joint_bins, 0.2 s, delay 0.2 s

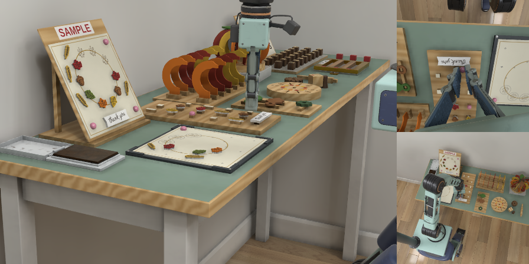R joints 5 27 -9 126 8 28 -37, 409 -85 63, 1 -1 -100, -30 95 -1, 12. Torso joints 335. Base. Camera -104 1221 401, 42 -86 -28, -90 -45 2

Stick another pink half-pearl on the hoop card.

118 123 136 140 120 119 122 18 128 128 128 128
